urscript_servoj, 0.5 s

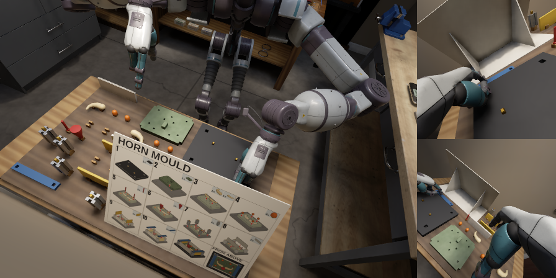R joints 118 68 -52 131 -105 97 -123, 613 -271 1042, 0 0 -100, 100 0 0, 86, tips 21 -14 152, 22 129 153, 9 55 93. L joints 109 47 -74 112 46 -70 56, 804 112 824, 10 -4 -99, -98 19 -11, 0, tips 44 -96 117, 40 -137 149, 8 -50 80. Torso joints 270. Base. Camera 1135 -41 1494, -57 1 -82, -16 98 13
servoj([2.0619, 1.1791, -0.9021, 2.2928, -1.8343, 1.6883, -2.1415]) # right
rq_move(71) # right
set_thumb([0.021, -0.014, 0.152]) # right
set_index([0.022, 0.129, 0.153]) # right
set_middle([0.009, 0.055, 0.093]) # right
servoj([1.9039, 0.8192, -1.2874, 1.9504, 0.8054, -1.2203, 0.9788]) # left
rq_move(255) # left
set_thumb([0.044, -0.096, 0.117]) # left
set_index([0.040, -0.137, 0.149]) # left
set_middle([0.008, -0.050, 0.080]) # left
set_torso([0.270])
set_base([0.000, 0.000, 0.0000])

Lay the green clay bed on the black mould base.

servoj([2.0646, 1.1758, -0.9021, 2.2905, -1.8341, 1.6917, -2.1419]) # right
servoj([1.9062, 0.9107, -1.2811, 1.9057, 0.8829, -1.1468, 0.8722]) # left
set_thumb([0.044, -0.095, 0.117]) # left
set_index([0.038, -0.132, 0.151]) # left
set_torso([0.269])
set_base([0.000, 0.000, 0.0003])
